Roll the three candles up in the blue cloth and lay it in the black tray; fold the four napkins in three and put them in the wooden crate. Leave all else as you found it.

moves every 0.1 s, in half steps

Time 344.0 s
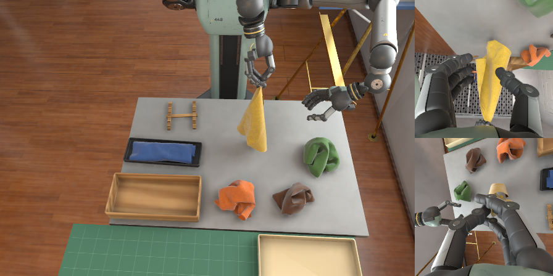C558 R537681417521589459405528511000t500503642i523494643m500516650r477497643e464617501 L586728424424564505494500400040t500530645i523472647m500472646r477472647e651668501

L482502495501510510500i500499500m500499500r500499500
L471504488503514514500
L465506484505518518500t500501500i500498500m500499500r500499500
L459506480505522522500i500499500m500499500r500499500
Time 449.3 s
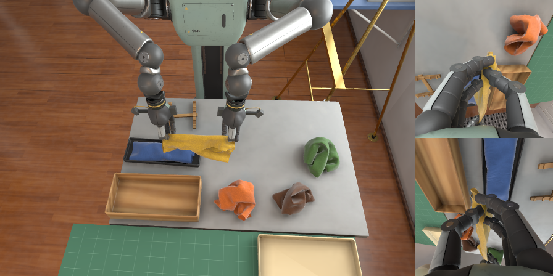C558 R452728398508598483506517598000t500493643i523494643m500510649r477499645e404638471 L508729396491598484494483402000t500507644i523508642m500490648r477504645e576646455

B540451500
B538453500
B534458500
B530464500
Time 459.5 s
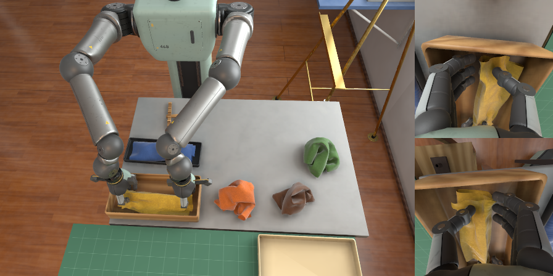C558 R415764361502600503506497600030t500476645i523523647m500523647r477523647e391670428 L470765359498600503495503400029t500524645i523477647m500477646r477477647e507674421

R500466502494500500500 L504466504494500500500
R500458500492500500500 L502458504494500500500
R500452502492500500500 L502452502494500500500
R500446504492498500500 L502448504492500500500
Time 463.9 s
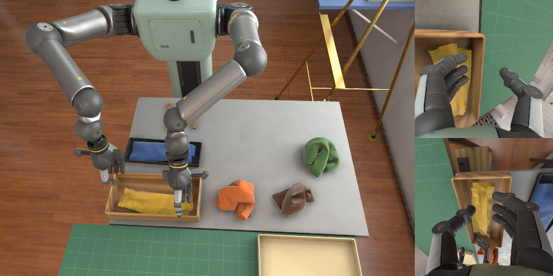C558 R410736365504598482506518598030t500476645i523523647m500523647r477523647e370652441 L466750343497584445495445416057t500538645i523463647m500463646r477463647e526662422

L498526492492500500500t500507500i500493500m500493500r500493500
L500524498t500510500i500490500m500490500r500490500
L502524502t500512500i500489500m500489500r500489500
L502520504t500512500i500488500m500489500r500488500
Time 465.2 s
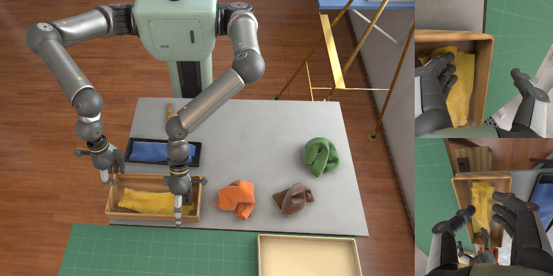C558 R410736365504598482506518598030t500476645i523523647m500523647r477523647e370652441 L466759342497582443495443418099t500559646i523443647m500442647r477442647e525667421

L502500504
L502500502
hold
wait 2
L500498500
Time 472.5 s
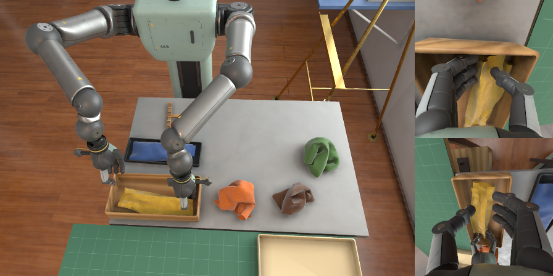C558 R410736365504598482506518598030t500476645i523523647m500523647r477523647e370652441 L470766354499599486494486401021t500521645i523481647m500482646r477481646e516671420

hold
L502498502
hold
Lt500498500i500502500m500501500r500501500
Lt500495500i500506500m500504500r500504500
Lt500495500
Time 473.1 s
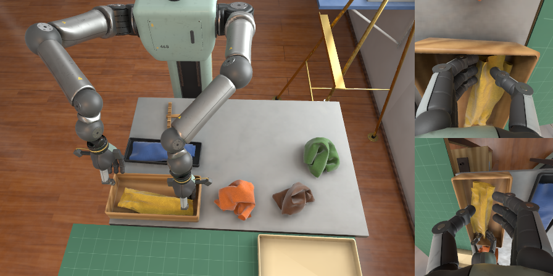C558 R410736365504598482506518598030t500476645i523523647m500523647r477523647e370652441 L470766354499599486494486401019t500519645i523483647m500483646r477482646e516672420

Lt500495500i500506500m500504500r500504500
Lt500495500i500506500m500504500r500504500
Lt500495500i500506500m500504500r500504500
Lt500495499i500506499m500504500r500504500
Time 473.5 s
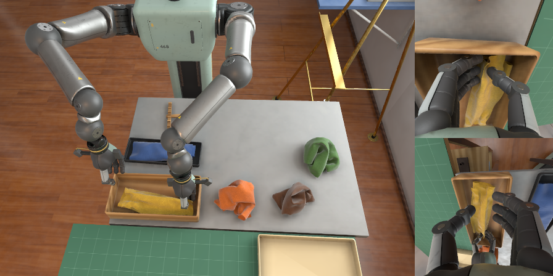C558 R410736365504598482506518598030t500476645i523523647m500523647r477523647e370652441 L470766354499599486494486401010t500514645i523489647m500487646r477487646e516672420

Lt500495500i500506499m500505500r500504500
Lt500495500i500506500m500505500r500504500
Lt500495500m500505500r500505500
Lt500495500i500505500m500505500r500505500
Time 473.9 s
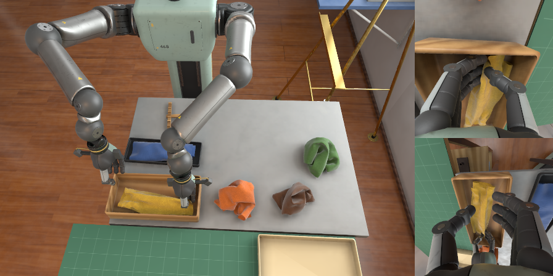C558 R410736365504598482506518598030t500476645i523523647m500523647r477523647e370652441 L470766354499599486494486401001t500509645i523496647m500491647r477491646e516672420

Lt500494499m500506499r500505500
Lt500495499m500505499r500505500
Lt500498499m500503499r500505500
Lt500493497i500502499m500506498r500501499
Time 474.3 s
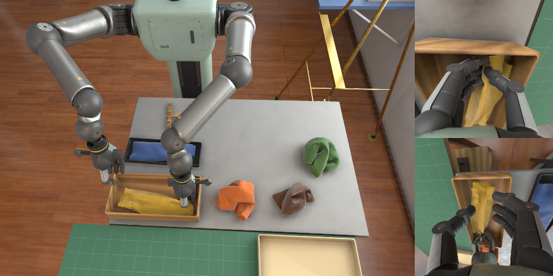C558 R410736365504598482506518598030t500476645i523523647m500523647r477523647e370652441 L470766354499599486494486401000t500509646i523500647m500491648r477497647e516672420

Lt500487494i500505498m500509496r500503498
Lt500482491i500507497m500512495r500505497
Lt500481490i500507496m500513494r500506497
Li500504498
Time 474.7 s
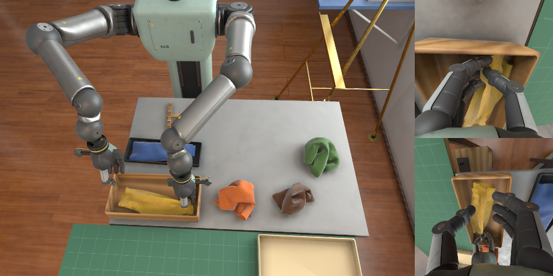C558 R410736365504598482506518598030t500476645i523523647m500523647r477523647e370652441 L470766354499599486494486401000t500506645i523506644m500489648r477501644e516672420

hold
Lm500516494
Lt500485492
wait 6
R498496504500498496500t500499500i500501500 L498484504498500502500
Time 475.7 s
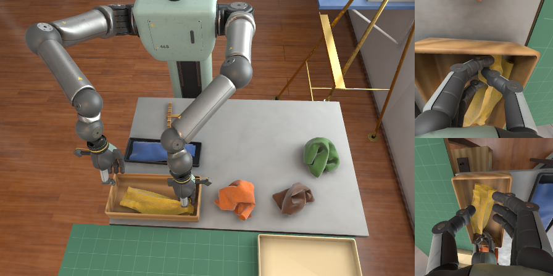C558 R410736365504598482506518598030t500476645i523523647m500523647r477523647e370652441 L470766354499599486494486401000t500504644i523508643m500487649r477503643e516672420

R494494504500498494500m500501500r500501500 L494470504496500504500
R490488507502498492500t500498500i500502500m500502500r500502500 L490454505494500506500
R488486509501498488500t500499500i500501500m500501500r500501500 L486442507494502508500e512464507
R484484509501498486500t500497500i500502500m500502500r500502500 L482432509494502508500e513462509
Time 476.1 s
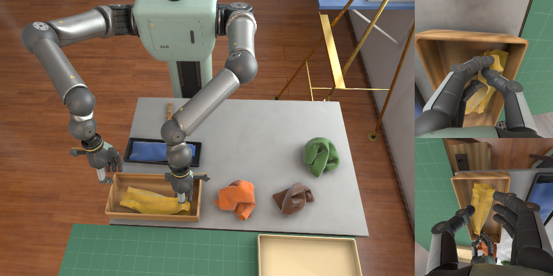C558 R408735366510598483505517598032t500474645i523524647m500524647r477524647e366652444 L467757355495598483494482402000t500504644i523508643m500487649r477504643e520665421

R482484509501498484500t500499500i500501500m500501500r500501500 L480426507493502510500e517464509
R482482509501498484500t500497500i500503500m500503500r500503500 L480424507493502510500
R485484511501498484500t500499500i500501500m500501500r500501500 L482422507491502511500
R489482511503496484500t500497500i500502500m500502500r500502500 L484422509491502513500
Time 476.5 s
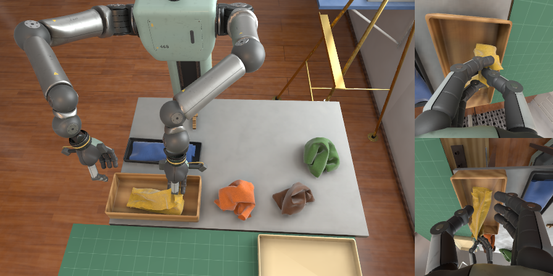C558 R405731368522596484506515599037t500472645i523527647m500526647r477526647e358654448 L462740356487596477494476403000t500504644i523508643m500487649r477504643e525657424

R489482511503496482500e481504513 L489422511491504513500
R491482511503498480500 L493420510489504513500
R491482513503498478500m500501500 L495420512487504513500
R493482514503498476500 L497422512485506515500
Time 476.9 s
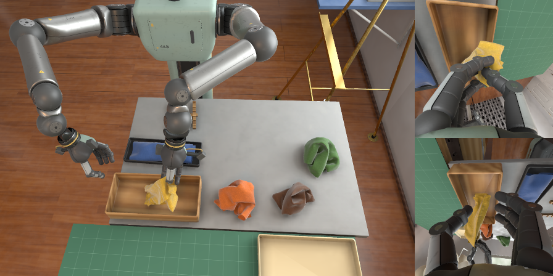C558 R403728369535593487506512599039t500470645i523527647m500527647r477527647e352655452 L460725357479593470494468405000t500504644i523508643m500487649r477504643e534650428

R495484514503498478500 L499422512487506515500
R499484512503498478500 L503422512487504515500
R501484512503498478500 L505422514487506515500
R505484512505498478500 L515426515489506515500
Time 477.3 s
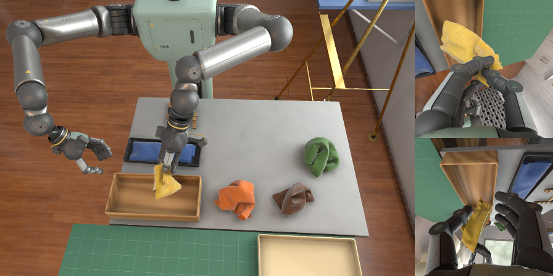C558 R402724372552585490506509599040t500470645i523528647m500528647r477527647e346659455 L460706360466586461495457410000t500504644i523508643m500487649r477504643e544645432

R513486511505498480500 L523430515493508514500e552488525
R519486509503498482500 L533432514495510518500e558494527
R525488509503498486500 L541434516497510520500
R529488510503500486500 L545436517499510520500
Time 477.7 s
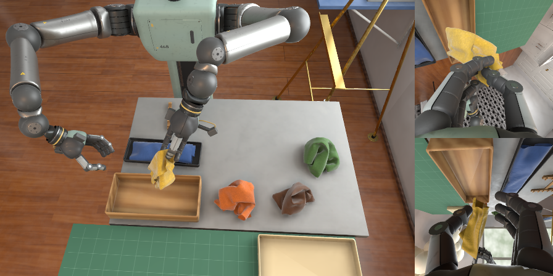C558 R405722374563577493505505600040t500470645i523528647m500528647r477527647e344663456 L466691362453579459495452412000t500504644i523508643m500487649r477504643e558644438

R531490510503500486500 L549436517501510518500
R531490508503500484500 L549438517501512518500
R531490508503500484500 L547438515499512520500
R529492508501500486500 L543444514499510518500
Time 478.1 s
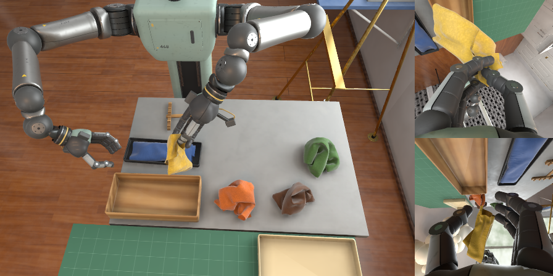C558 R412720375572569495506502600040t500470645i523528647m500528647r477527647e342667457 L476677366440571464495451413000t500504644i523508643m500487649r477504643e570646445

R524492507501498488500 L539450514499508516500
R518492505502498492500 L531460512499506512500
R514494505502500494500 L523470509500504508500
L512484505
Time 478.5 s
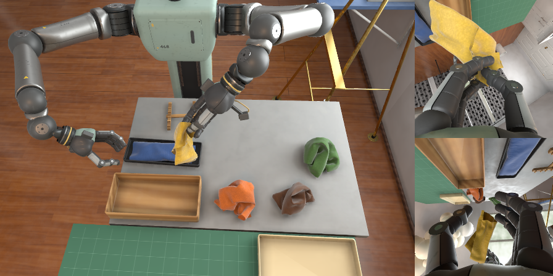C558 R416718376576565496505501600040t500470645i523528647m500528647r477527647e341669457 L482669368432565466495450414000t500504644i523508643m500487649r477504643e576648449

R500498502500500498500 L502494504500502502500
R500498502
hold
hold
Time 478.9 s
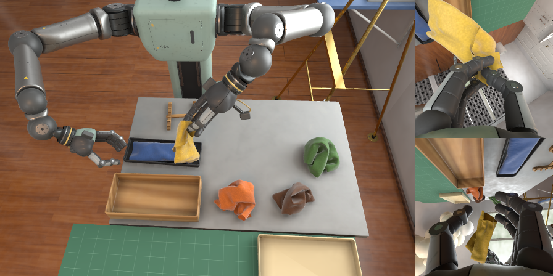C558 R417718376577564496505500600040t500470645i523528647m500528647r477527647e341670457 L483668368431564467495450413000t500504644i523508643m500487649r477504643e577648449

hold
hold
hold
hold
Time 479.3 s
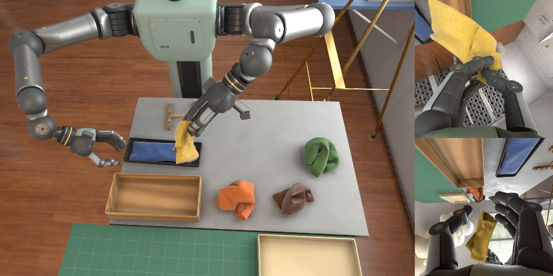C558 R417718376577564496505500600040t500470645i523528647m500528647r477527647e341670457 L483668368431564467495450413000t500504644i523508643m500487649r477504643e577648449

hold
hold
hold
hold
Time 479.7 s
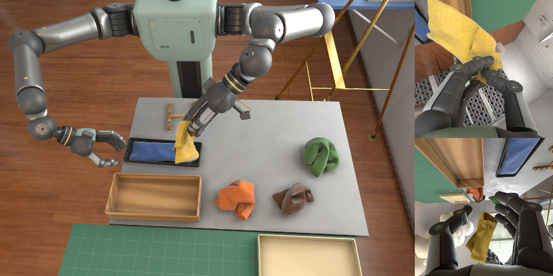C558 R417718376577564496505500600040t500470645i523528647m500528647r477527647e341670457 L483668368431564467495450413000t500504644i523508643m500487649r477504643e577648449

hold
hold
hold
hold
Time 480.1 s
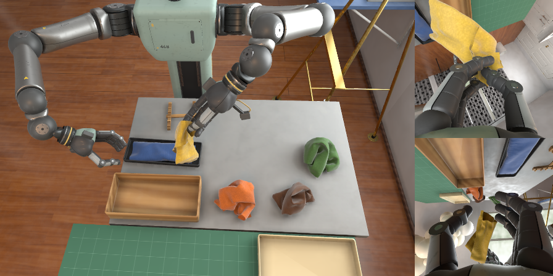C558 R417718376577564496505500600040t500470645i523528647m500528647r477527647e341670457 L483668368431564467495450413000t500504644i523508643m500487649r477504643e577648449

hold
B499501500
B494504500
B485510500
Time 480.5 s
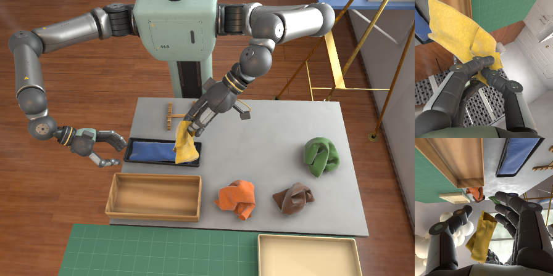C558 R417719377577564496505500600040t500470645i523528647m500528647r477527647e342670458 L483668368431564467495450413000t500504644i523508643m500487649r477504643e577648450

B476516500
B467522500
B460526501
B453530501
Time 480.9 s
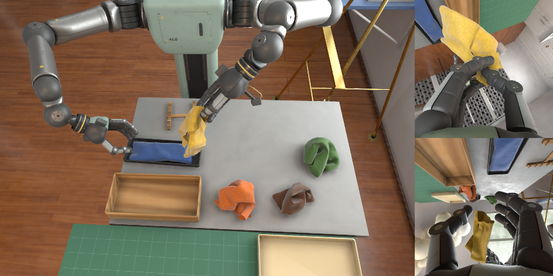C558 R427718390577564496505500600040t500470645i523528647m500528647r477527647e351670471 L493668382431564467495450413000t500504644i523508643m500487649r477504643e588648463

B449533501
B446536500
B445537500
B445536501
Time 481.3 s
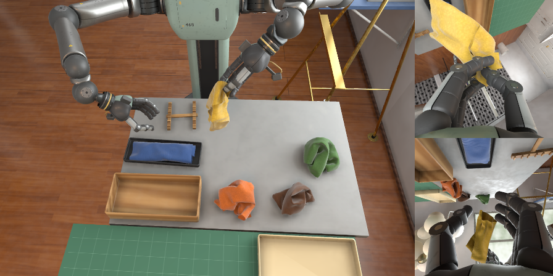C558 R444718412577564496505500600040t500470645i523528647m500528647r477527647e368670493 L510668404431564467495450413000t500504644i523508643m500487649r477504643e604648485

B447535501
B450533501
B454530500
B461526501
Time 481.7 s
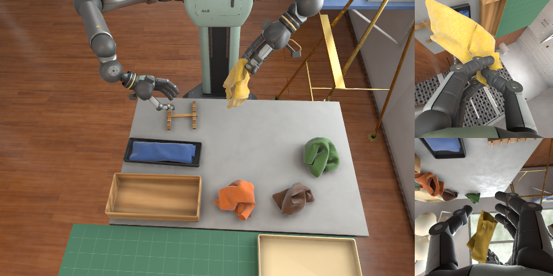C558 R460718434577564496505500600040t500470645i523528647m500528647r477527647e384670513 L526668426431564467495450414000t500504644i523508643m500487649r477504643e619648506

B468522501
B476516500
B485509500
hold
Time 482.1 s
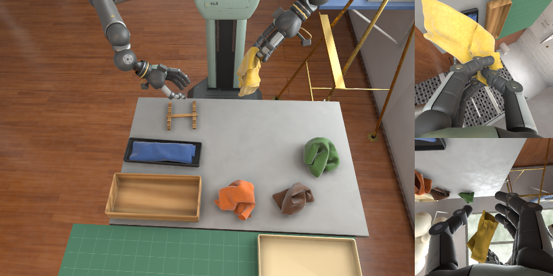C558 R469718444577564496505500600040t500470645i523528647m500528647r477527647e392670524 L535668436431564467496450413000t500504644i523508643m500487649r477504643e627648517

hold
hold
hold
hold
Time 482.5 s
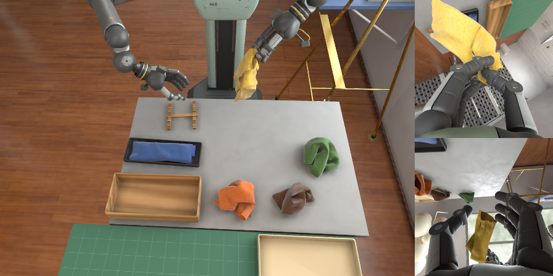C558 R467719443577564497505500600040t500470645i523528647m500528647r477527647e392670524 L533669435431564467495450413000t500504644i523508643m500487649r477504643e627648517

hold
hold
hold
hold
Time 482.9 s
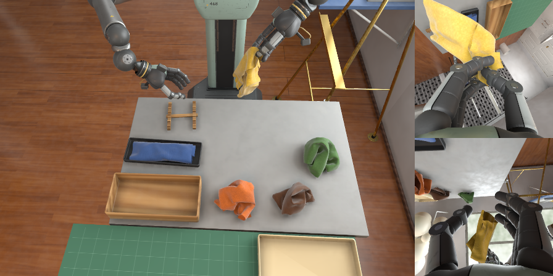C558 R468718444577564496504500600040t500470645i523528647m500528647r477527647e392670524 L534668436431564467495450413000t500504644i523508643m500487649r477504643e628648518

hold
hold
hold
hold
